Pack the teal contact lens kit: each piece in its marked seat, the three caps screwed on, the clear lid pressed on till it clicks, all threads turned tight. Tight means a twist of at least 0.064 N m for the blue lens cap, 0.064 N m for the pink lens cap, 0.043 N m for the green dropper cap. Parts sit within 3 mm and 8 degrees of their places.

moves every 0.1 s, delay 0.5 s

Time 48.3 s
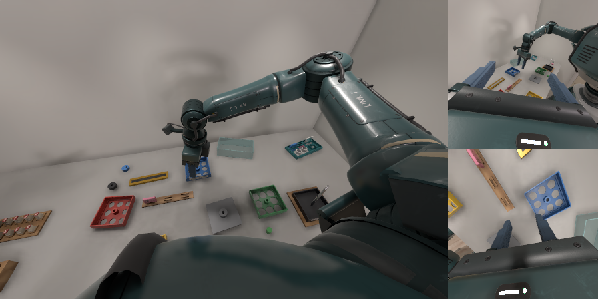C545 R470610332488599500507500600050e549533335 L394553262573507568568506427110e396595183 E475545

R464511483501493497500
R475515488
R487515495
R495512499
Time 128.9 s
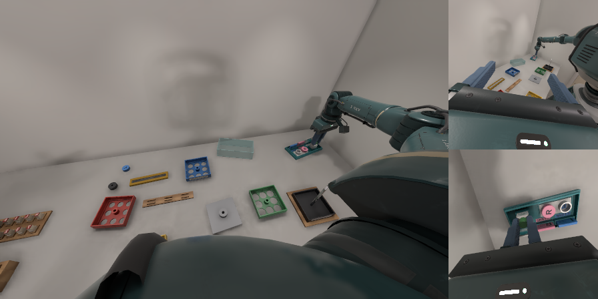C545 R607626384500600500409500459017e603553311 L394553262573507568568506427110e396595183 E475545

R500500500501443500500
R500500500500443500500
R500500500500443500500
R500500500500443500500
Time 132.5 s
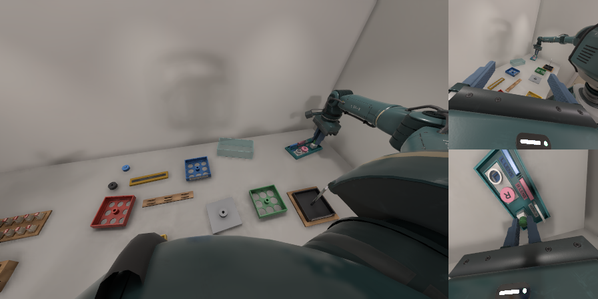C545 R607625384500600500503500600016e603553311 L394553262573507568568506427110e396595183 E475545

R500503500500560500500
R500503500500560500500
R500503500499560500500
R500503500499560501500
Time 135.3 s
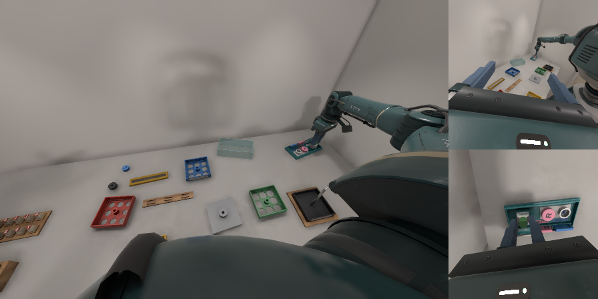C545 R607626384500600500414500448024e603553311 L394553262573507568568506427110e396595182 E475545

R500479500
R500476500
R500481500
R500489500
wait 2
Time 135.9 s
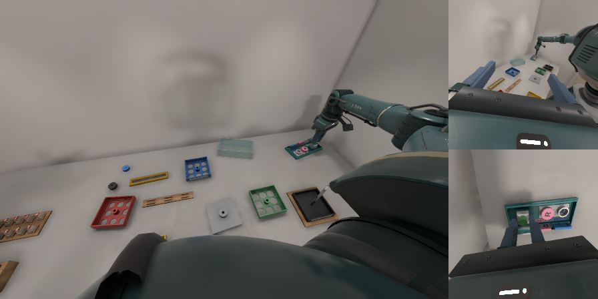C545 R607623384500600500414500448024e603552311 L394553262573507568568506427110e396595182 E475545

hold
B500502502
B501508508
B501517516
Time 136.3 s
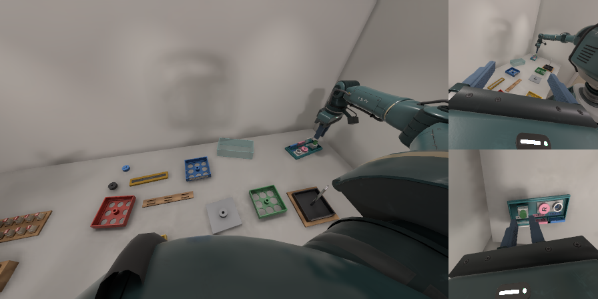C545 R607617384500600500414500448024e605550310 L394553262573507568568506427110e396595183 E475545

B502525523
B502529527
B502530528
B501529527
B501524523
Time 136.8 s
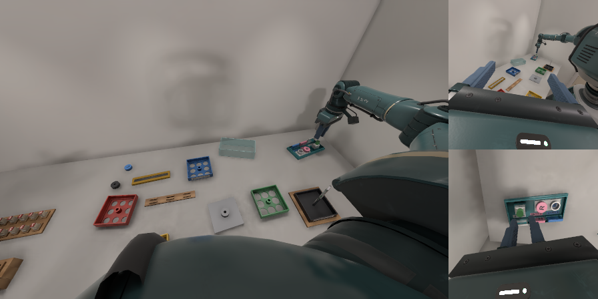C545 R606617384500600500414500448024e606550309 L394553262573507568568506427110e396595183 E475545

B501517516
B501508507
hold
hold
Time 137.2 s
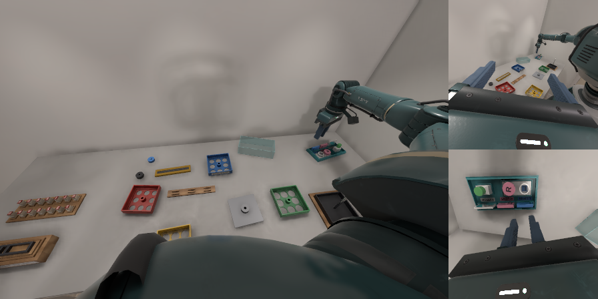C545 R607617384500600500414500448024e607550309 L394553262573507568568506427110e397595184 E475545

hold
hold
hold
hold
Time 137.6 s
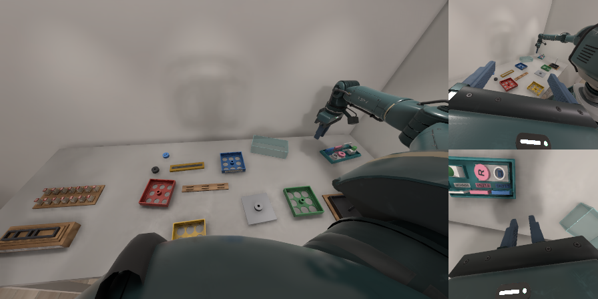C545 R607617384500600500414500448024e605550310 L394553262573507568568506427110e396595183 E475545

R498493500500500500518
R493487499500498500500
R476487496499489499500
R457492492497478497500
R445496491496470496500
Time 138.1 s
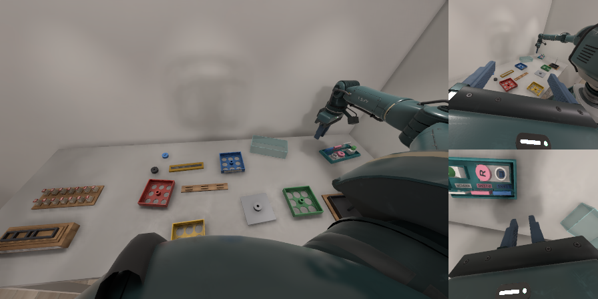C545 R607617384500600500414500448024e605550310 L394553262573507568568506427110e396595182 E475545

R443498490495465495500
R442499491496463494500
R443500491497464494500
R443500492498464494500
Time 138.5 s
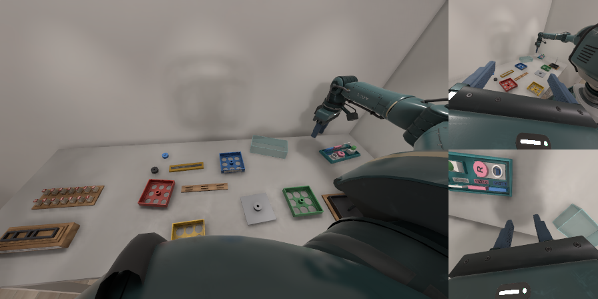C545 R600613383501600499420500439042e606548309 L394553262573507568568506427110e396595183 E475545

R443500492498464493500
R443501493499464493500
R442501493500464493500e474503518
R442501494502464494500e472502518
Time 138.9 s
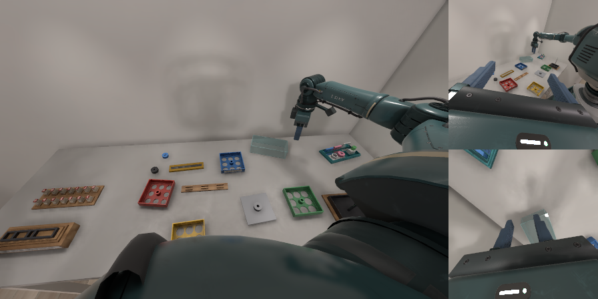C545 R576612379510599496460501408042e602549312 L394553262573507568568506427110e396595182 E475545

R441501495502463494500e470503517
R441502495503463495500
R441502495504464495500
R440503495505464495500
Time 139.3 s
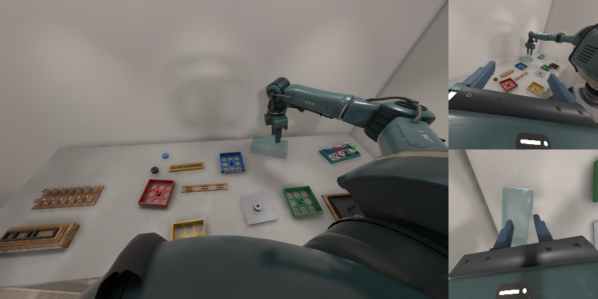C545 R552612376521598502512500401042e593552319 L394553262573507568568506427110e396595182 E475545

R439503495505464496500
R439503495506464497500
R438502495506464498500
R438503495507464499500e469500506
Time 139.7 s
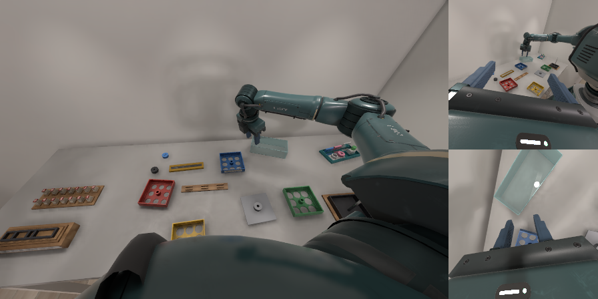C545 R527612374524595519562500421042e581553327 L394553262573507568568506427110e396595182 E475545

R437504495507463499500e469498505
R436504494507463500500
R436504494507463501500
R437505494506464503500
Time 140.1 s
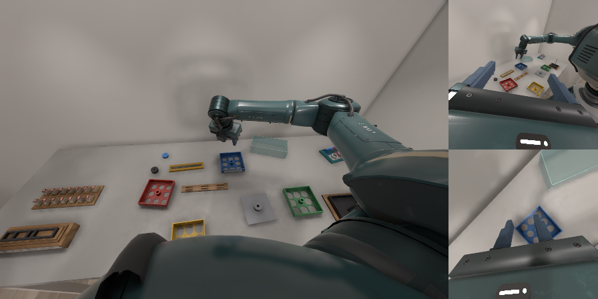C545 R501613372515592537593500464042e567555332 L394553262573507568568506427110e396595182 E475545

R437506494506464504500
R437508494506464504500
R441510495505467504500
R452512498503477503500
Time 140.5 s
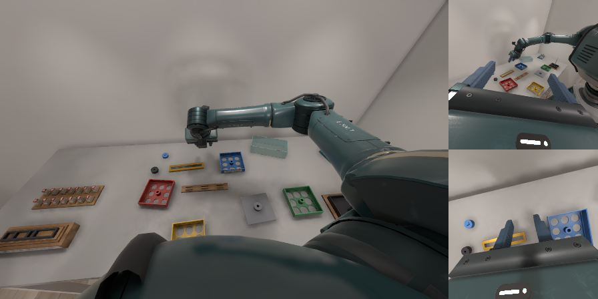C545 R474615370493587548599499517042e553555334 L394553262573507568568506427110e396595182 E475545

R465514502501488502500
R479513504
R490510505
R497506503
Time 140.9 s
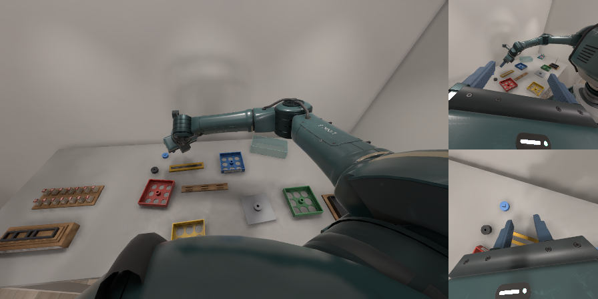C545 R447618367464582544577499564042e542558333 L394553262573507568568506427110e396595182 E475545

R500502501500500501500
R501500501
hold
hold
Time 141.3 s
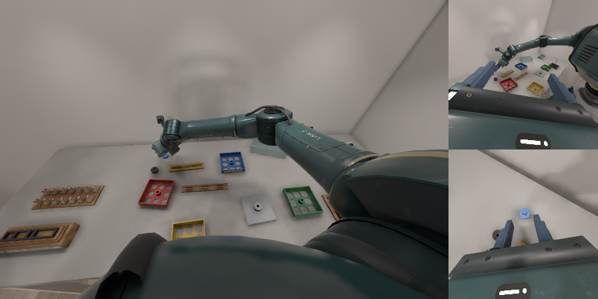C545 R434623368456581539565499576042e531561331 L394553262573507568568506427110e396595182 E475545

R499504502
R497508504
R494514507
R492517509
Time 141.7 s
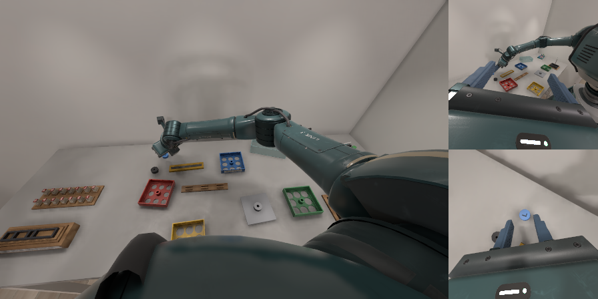C545 R434624368455580539565500576042e530562330 L394553262573507568568506427110e396595182 E475545

R493516508
R494511505
R496506503
R497504502
hold
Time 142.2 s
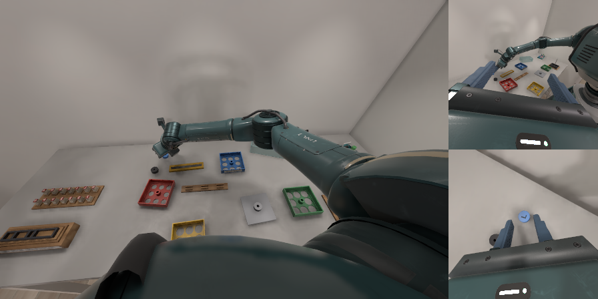C545 R432627370455580539565500576042e527564329 L394553262573507568568506427110e396595182 E475545

hold
hold
R500500500500500500480
hold
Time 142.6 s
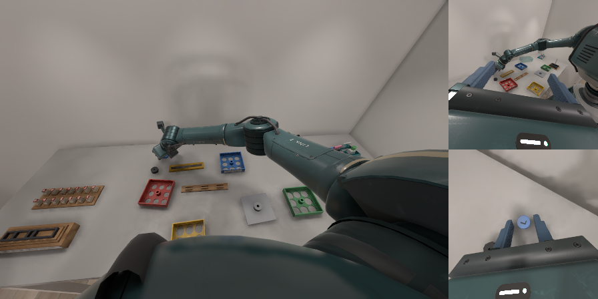C545 R430632372455580539565500576042e522567327 L394553262573507568568506427110e396595182 E475545

hold
hold
hold
R500500500500500500493
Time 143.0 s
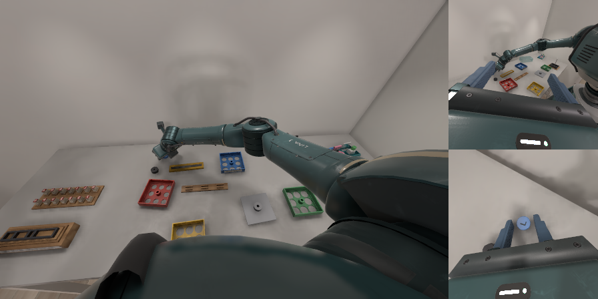C545 R429633373455580539565500576042e522567326 L394553262573507568568506427110e396595182 E475545

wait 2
R500492500500500500504
R502483500500501500500e506489506
R514473500500503500500e519481513
R528468500500506500500e532481516
R543472500500510500500
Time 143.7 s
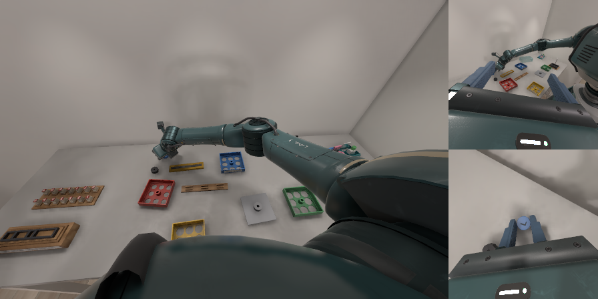C545 R429633373455580539565500576028e522567326 L394553262573507568568506427110e396595182 E475545

R552479499500514500500
R558486499500516500500
R560488499500517499500
R561490499499517499500
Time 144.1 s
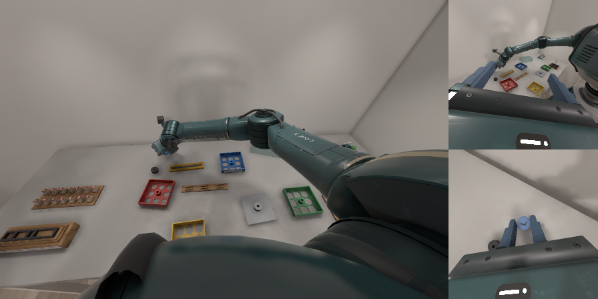C545 R433625373456580541568500574028e525563329 L394553262573507568568506427110e396595183 E475545

R561492499499517500500e546493497
R561494499500516500500e544491495
R561494499500516499500
R561494499500517499500
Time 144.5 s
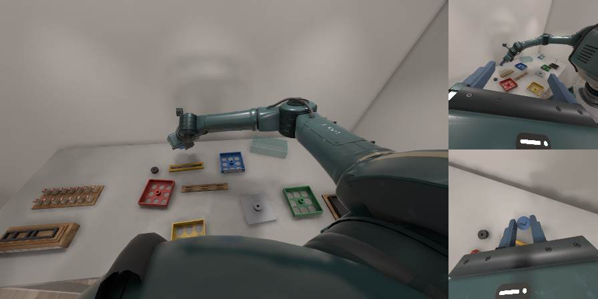C545 R455616372465580549581500559028e545558334 L394553262573507568568506427110e396595183 E475545

R562495498500517500500
R562496498500516500500
R562496498500516500500
R561497498500516499500
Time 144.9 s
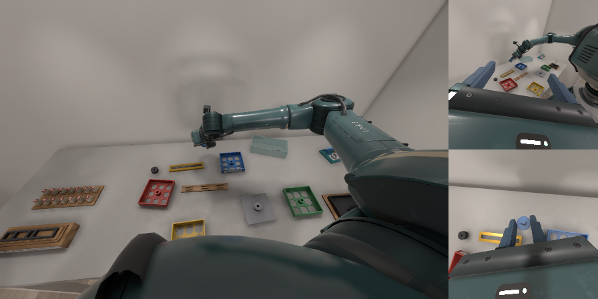C545 R480613371477580555592500539028e564555332 L394553262573507568568506427110e396595183 E475545

R561497498500517499500e536490478
R560497497500517500500e534489476
R560497497500516500500e532489474
R561499497499516500500
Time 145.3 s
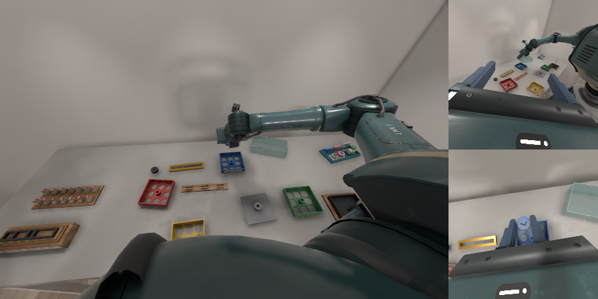C545 R506610370490580559599501516028e582553326 L394553262573507568568506427110e396595183 E475545

R561499497499516500500
R560499497500516499500
R560499497500516499500
R561500496500516500500
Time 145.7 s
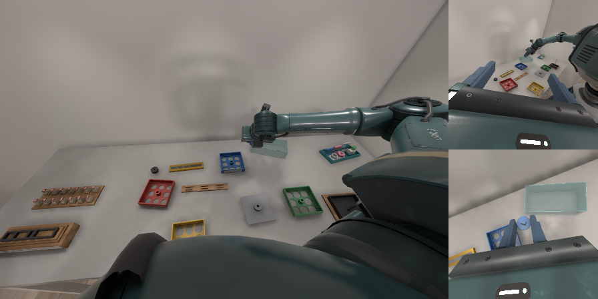C545 R531609369505580560600501492028e598549317 L394553262573507568568506427110e396595183 E475545

R561500496500516500500
R560501496500516500500
R560502496500516499500
R560503496500516500500
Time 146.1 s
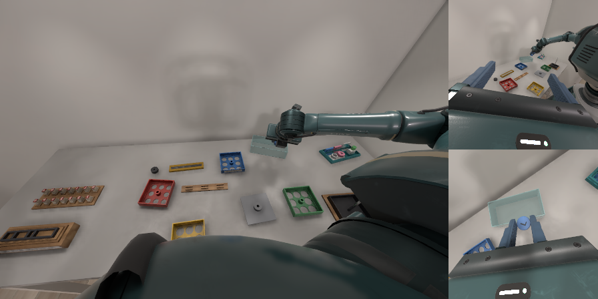C545 R557609367519580556595500469028e610545304 L394553262573507568568506427110e396595183 E475545

R560504495500516500500
R558505495500516500500e507497483
R554508496500515500500
R543512497500510500500
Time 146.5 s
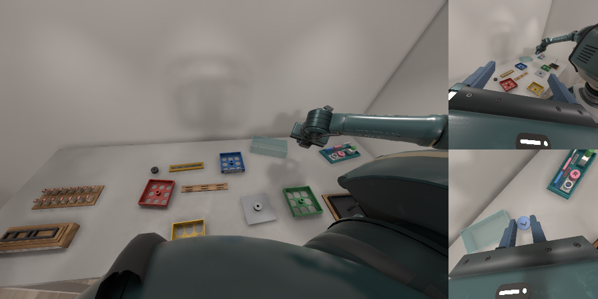C545 R583609366531581550585500447028e618541291 L394553262573507568568506427110e396595183 E475545

R531516498
R516515499500501499500
R505512500
R500507500
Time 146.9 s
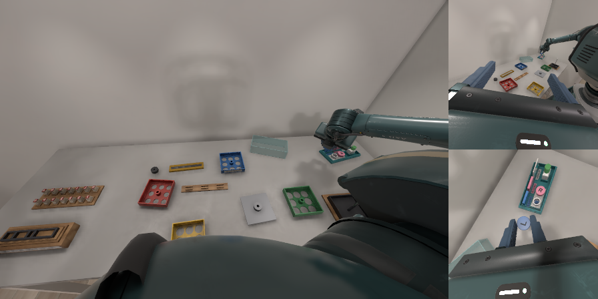C545 R607611364542581542571500429028e621538282 L394553262573507568568506427110e396595183 E475545

hold
hold
hold
hold
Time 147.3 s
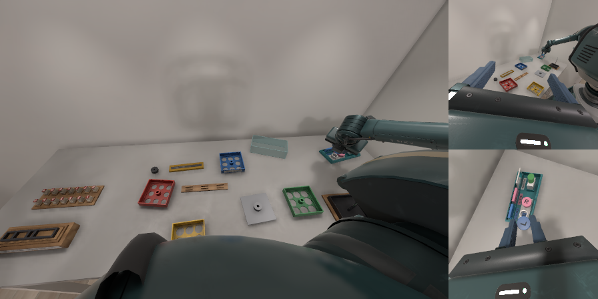C545 R619617363545580539566500425028e622538280 L394553262573507568568506427110e396595183 E475545

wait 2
R503500504
R508503508
R512511513
R514519515
R510520511501499500500
R505517504
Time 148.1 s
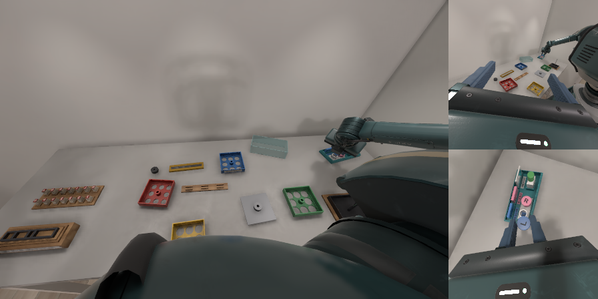C545 R619618363545580539566500425028e622538281 L394553262573507568568506427110e396595183 E475545

R501511500
R500506500
hold
hold
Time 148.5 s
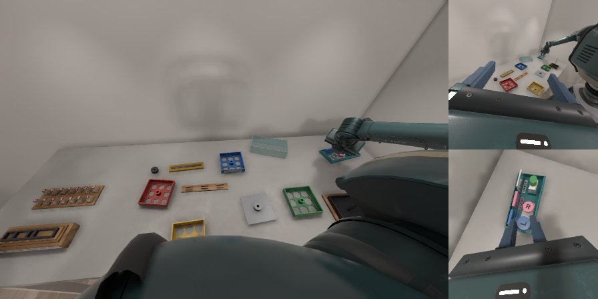C545 R623622368545580539566500425028e620539285 L394553262573507568568506427110e396595183 E475545

hold
hold
hold
hold
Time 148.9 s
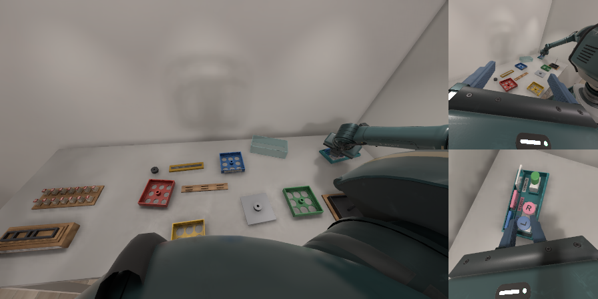C545 R624627369545580540566500425028e619541288 L394553262573507568568506427110e396595182 E475545

R501501499
R501503499
R500505499
R500500500
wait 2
R500500500
hold
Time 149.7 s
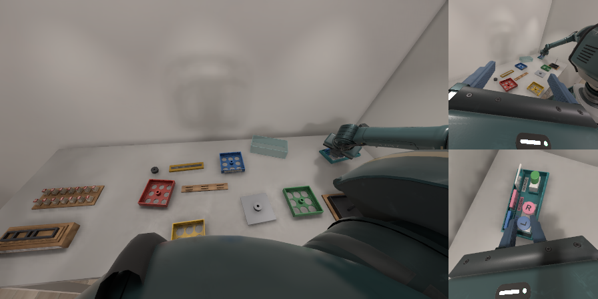C545 R625628368545580540566500425028e619541288 L394553262573507568568506427110e396595183 E475545

hold
hold
hold
hold
hold
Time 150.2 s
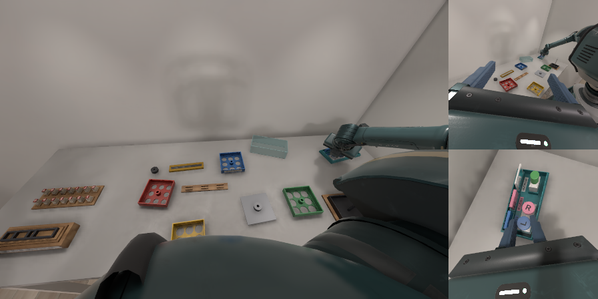C545 R625628368545580540566500425028e619541288 L394553262573507568568506427110e396595183 E475545

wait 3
R500501500
hold
R500502500
R500502500
R500503500
R500504500
R500506500
R500500500
hold
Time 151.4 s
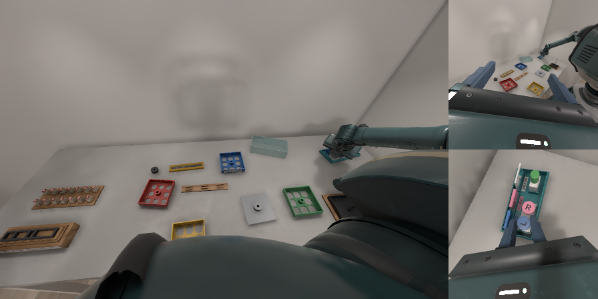C545 R625628368545580540566500425028e619541288 L394553262573507568568506427110e396595183 E475545

hold
hold
hold
hold
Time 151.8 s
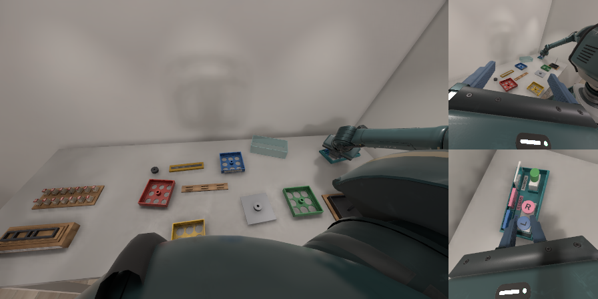C545 R625629369545580540566500425028e619541289 L394553262573507568568506427110e396595183 E475545

R500500500500500500510
R500500500500500500506
hold
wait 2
R500500500498499502500
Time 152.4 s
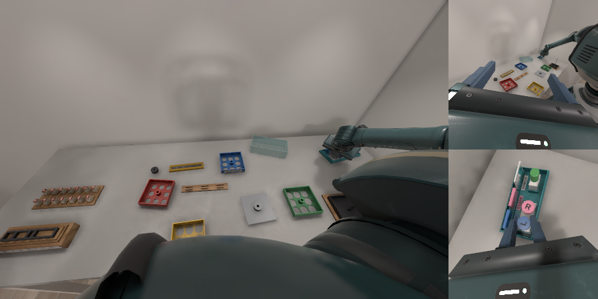C545 R624629368545580540566500425028e619541289 L394553262573507568568506427110e396595183 E475545

R500500500496498504500
R500500500493495507500
R499501499489492511500
R499501499485490514500
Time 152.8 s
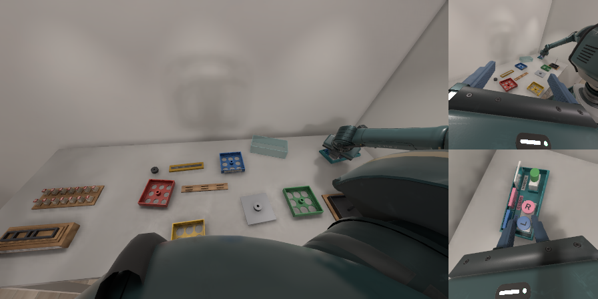C545 R624629368545580540566500425034e619541289 L394553262573507568568506427110e396595183 E475545

R498501499484490514500
R497502500483489514500
R498503499483489513500
R498502499485490512500
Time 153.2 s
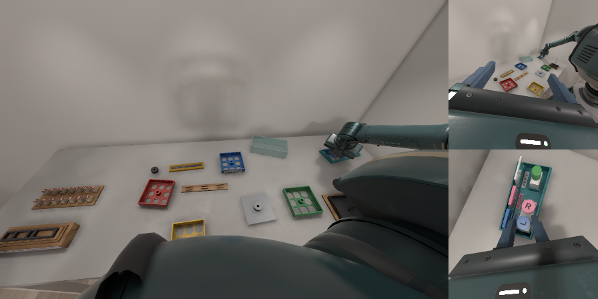C545 R625629368537586535570500429034e619540288 L394553262573507568568506427110e396595183 E475545

R498502499488492509500
R498502500491494506500
R499501500494496504500
R500500499497498502500
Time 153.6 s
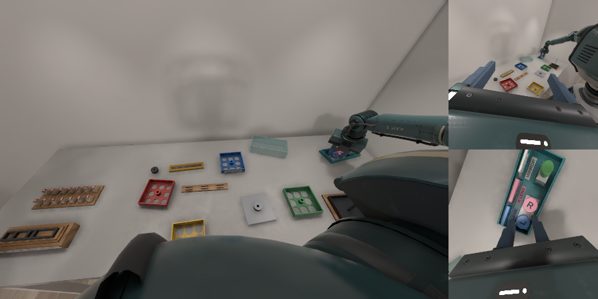C545 R624630368514597517580499440034e618541291 L394553262573507568568506427110e396595183 E475545

R500500499
hold
hold
R501501500500521500488
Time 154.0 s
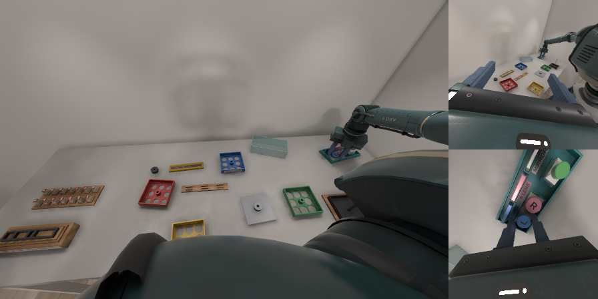C545 R624631368501600502586500448034e614545298 L394553262573507568568506427110e396595182 E475545

R502502500499542500500
R502502500499551500500
R501503500500551500500
R501503500500551500500
R501503500500552500493
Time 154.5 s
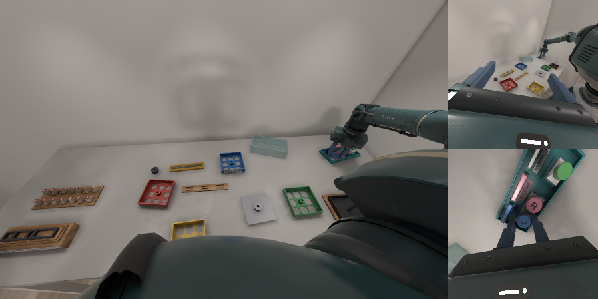C545 R624631368500600500586500449034e613545299 L394553262573507568568506427110e396595182 E475545

R501504500499552500500
R501503499499548500500
R501503499500531500500
hold
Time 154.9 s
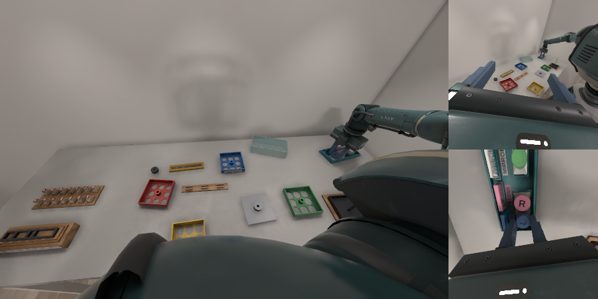C545 R624631368500600500537500407028e613546300 L394553262573507568568506427110e396595183 E475545

R501503499499502500500
hold
hold
R501501499500479500510
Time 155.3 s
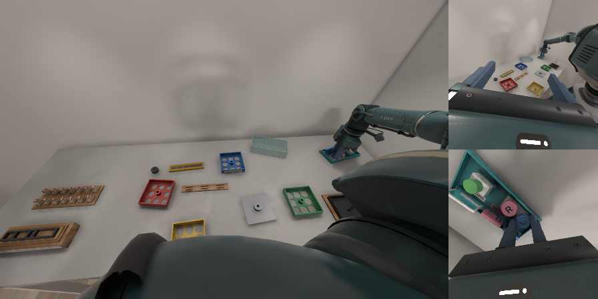C545 R624631368500600500465500406028e613546300 L394553262573507568568506427110e396595183 E475545

R501499499500458500506
R501499499500448499500
R499499500500448499500
R499499500500448500500
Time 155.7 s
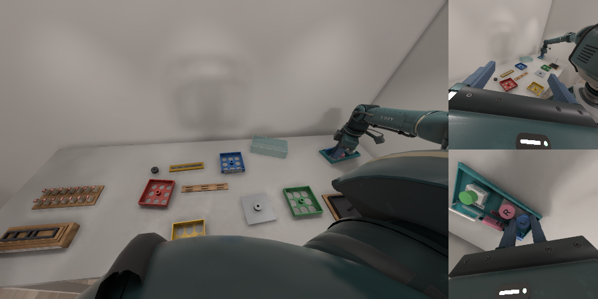C545 R624631368500600500455500411028e613546300 L394553262573507568568506427110e396595183 E475545

R500500500500448500500
R501500500500448500500
R500500500500451500500
R500500500500469500500
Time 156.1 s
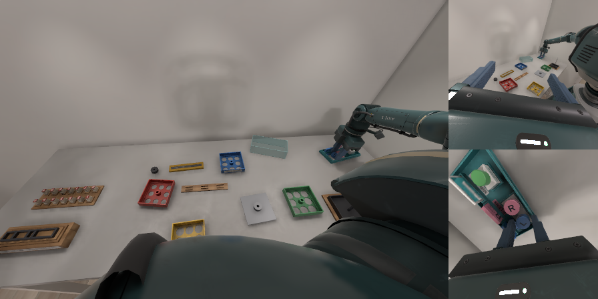C545 R624631367500600500501500400034e613546299 L394553262573507568568506427110e396595182 E475545

R500501500500488500500
R500500500
hold
R500500500500504500488
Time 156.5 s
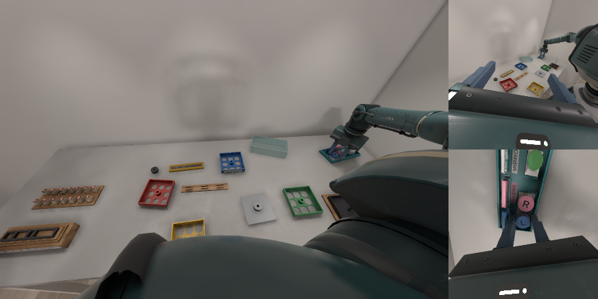C545 R624631368500600500569500427034e613546299 L394553262573507568568506427110e396595183 E475545

R500501500500521500500
R500501500500540500500
R500502500500550500500
R500503500500552500500
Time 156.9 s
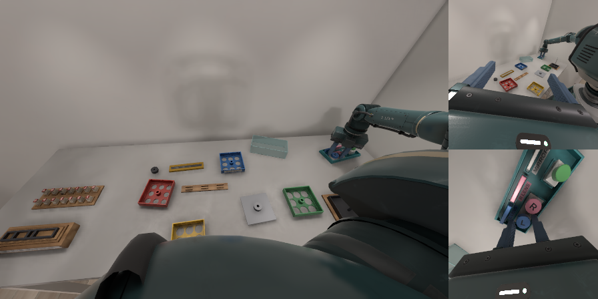C545 R624631368500600500586500450034e613546299 L394553262573507568568506427110e396595183 E475545

R500503500500552500492
R500504500499551500500
R500504500499551501500
R500504500500548501500
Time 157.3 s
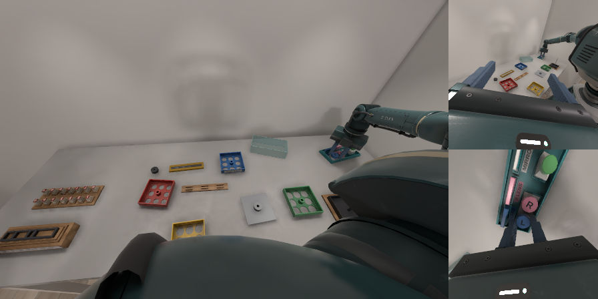C545 R624631368500600500568500427028e613546299 L394553262573507568568506427110e396595183 E475545

R500504499500531500500
R500504499499512500500
R500503499499502500500
hold
